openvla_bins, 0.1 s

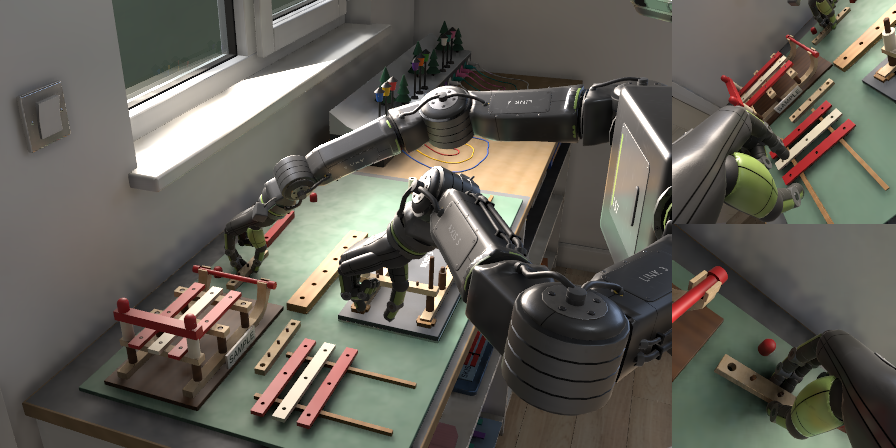R -173 80 1469, 2 89 45, -92 -16 36, 14, tips 15 32 124, 24 60 126, 6 61 125, -10 40 64, -21 39 58. L 53 114 1037, 2 89 46, 84 23 -48, 17, tips 15 -25 124, 15 -69 125, 6 -44 74, -10 -40 66, -21 -39 59. Base. Camera 763, -2 -89 -46

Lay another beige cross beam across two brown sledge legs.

130 122 125 129 130 129 0 128 128 128 128 128 128 128 128 128 128 128 127 128 128 127 128 128 128 128 128 128 46 128 128 128 128 128 128 128 128 128 128 128 128 128 128 128 128 128 128
